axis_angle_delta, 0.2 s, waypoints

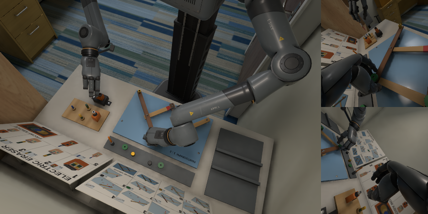R 533 -113 991, 46 11 -88, 58 72 39, 30, tips 17 23 123, 26 70 124, 6 70 124, -13 40 67. L 519 202 877, -2 1 -100, -34 94 2, 33, tips 17 -23 124, 26 -76 125, 6 -70 125, -13 -40 67. Base. Camera 752 358 1696, -40 -26 -88, -58 82 3

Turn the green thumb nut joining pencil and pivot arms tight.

right position: 0.1 -0.2 -0.1; rotation: 0.99 0.04 -0.12 0.4; gripper: 3.1; thumb: 0.0 0.0 0.0; index: 0.0 0.0 0.0; middle: 0.0 0.0 0.0; ring: 0.0 0.0 -0.1
left position: 0.1 -0.3 -0.3; rotation: -0.02 0.00 1.00 18.7; gripper: 3.0; thumb: 0.0 0.0 0.0; index: -0.1 0.7 0.0; middle: 0.0 0.1 0.0; ring: 0.0 0.0 0.0
